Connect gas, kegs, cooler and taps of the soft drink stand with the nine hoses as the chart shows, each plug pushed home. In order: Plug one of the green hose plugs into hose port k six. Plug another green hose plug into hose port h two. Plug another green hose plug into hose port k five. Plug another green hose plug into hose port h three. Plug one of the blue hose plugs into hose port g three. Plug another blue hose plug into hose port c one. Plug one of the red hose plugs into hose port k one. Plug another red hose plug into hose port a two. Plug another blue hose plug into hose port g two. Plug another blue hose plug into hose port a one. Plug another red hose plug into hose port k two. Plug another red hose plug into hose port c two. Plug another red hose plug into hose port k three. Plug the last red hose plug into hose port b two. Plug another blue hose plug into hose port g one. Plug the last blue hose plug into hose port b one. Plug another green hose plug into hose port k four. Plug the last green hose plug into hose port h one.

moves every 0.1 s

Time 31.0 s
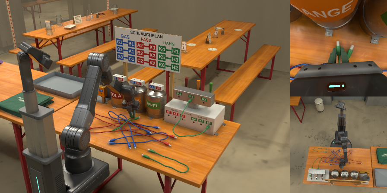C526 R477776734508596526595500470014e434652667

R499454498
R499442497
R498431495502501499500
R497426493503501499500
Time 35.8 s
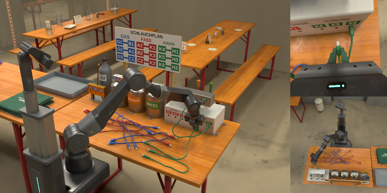C526 R578764669521592534585500448014e485665633

R507502514
R501499505
hold
hold
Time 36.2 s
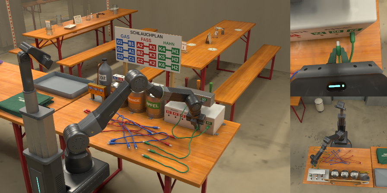C526 R580765673521591535585500448014e487668635

hold
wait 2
R498498501
hold
hold
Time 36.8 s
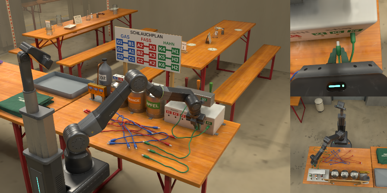C526 R580765673521591535585500448014e487668635

hold
R502499504497500502500
R504499508494500503500
R505500510495500502500
R504500508
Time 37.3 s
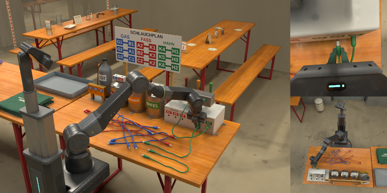C526 R581765676518594530585500448014e488671638

R503499507501500500500
R503499507
R503499506501500499500
R503499506
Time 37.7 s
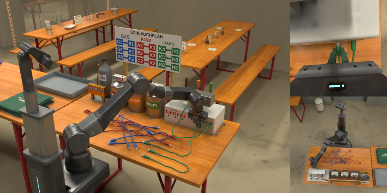C526 R583765679518594530585500448014e489674639

R502499506
R502499505
hold
hold
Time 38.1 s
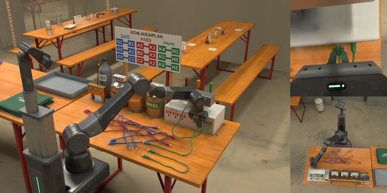C526 R584765680519594530585500448014e490675640

R502499504501500499500
R503499507502500499500
R504499509
R505499510
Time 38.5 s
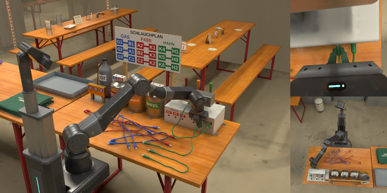C526 R584765680518594530585501448014e490676640

R506499512
R505499510
hold
R506499510
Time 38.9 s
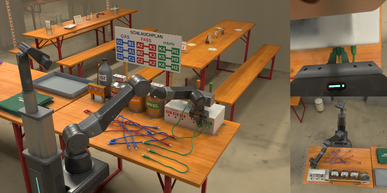C526 R585765681517594530585501448014e491678641

hold
hold
R503499506502501497500
R500499502501501498500
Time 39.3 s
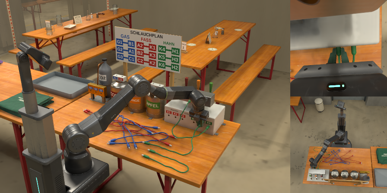C526 R585765681517594529585501448014e491677641

R499499500
R497499498500500499500
hold
hold
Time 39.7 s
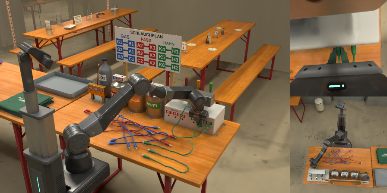C526 R585765681519594529585499447014e490676641

R497499498500499501515
hold
hold
R497499498500500500500
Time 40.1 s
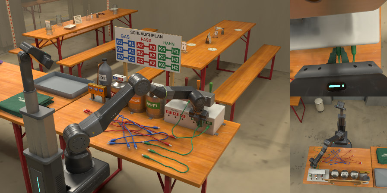C526 R585765681518594529585500448022e490676641

hold
hold
hold
hold
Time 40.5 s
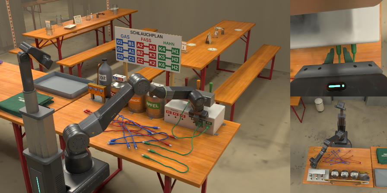C526 R584765681518594529585500447029e490676641

hold
R497487496500500500505
R494474492
R492459487
R489450484
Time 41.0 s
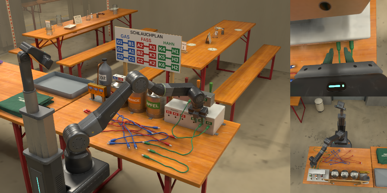C526 R583756678518594529585500447034e487670638

R487443481
R484444478
R476451471499496500500
R467460466498492501500
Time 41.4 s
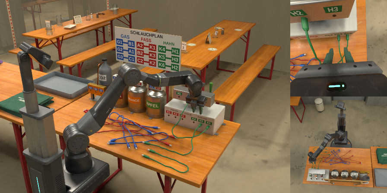C526 R576733668518594529586499449034e477656630

R459470466497486501500
R454479468496480502500
R450487472496477502500
R449492476496475502500
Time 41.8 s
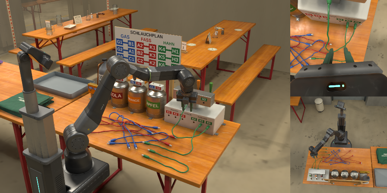C526 R560724656510595528595499469034e463643621

R448496480497474502500
R447500484498473503500
R447504488499472503500
R447507491500472503500
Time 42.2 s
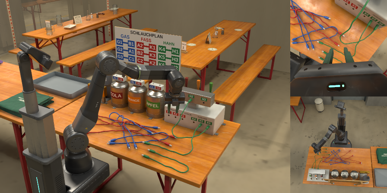C526 R535723648495596526599502512034e451636617

R448511494501472503500
R448515497502472503500
R450521501503473503500
R453526504503474503500
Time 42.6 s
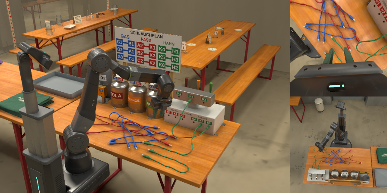C526 R516729646483595525589504546034e443632615

R458534507504474504500
R465539510505475504500
R475544512506478503500
R484545513506482502500
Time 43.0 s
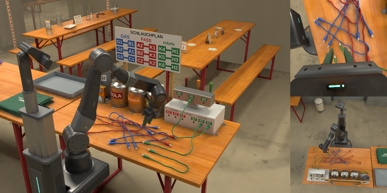C526 R500744650469593522565504576034e447634620

R493539511504487502500
R499529509503492501500
R500515505
R499504501501499500500
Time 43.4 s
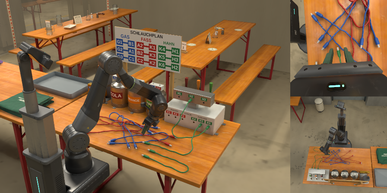C526 R498759655463591522551500586034e455640625

R499499499500500500500
hold
R500500499
R502506497500498500500
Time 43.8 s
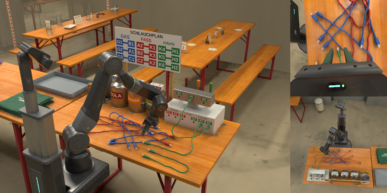C526 R498759654463590522551500586034e456640625

R505514495500496500500
R506522494500493500500
R506525494500492500500
R504525496500493500500
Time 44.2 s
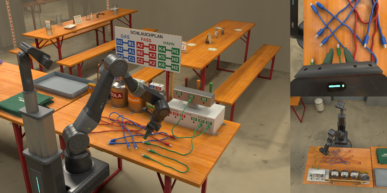C526 R501768652461590518543500590034e463645628

R502523497500496499500
R500519498
R498514499
R498509500
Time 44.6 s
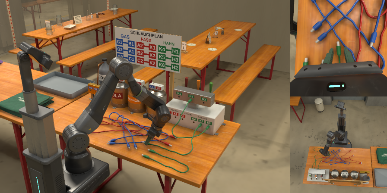C526 R501776651461590517540500592034e468649631

R499504500
hold
R499500500
hold
hold
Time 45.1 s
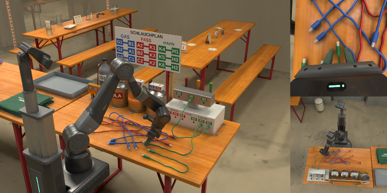C526 R501778651461591517540500592034e469650631

R499499499500499500466
hold
R499499500500500500500
hold
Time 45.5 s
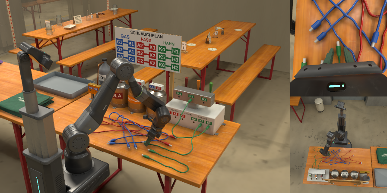C526 R501778651461590517540500592033e469650631

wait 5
R499500499
hold
hold
R498491497
R496480494
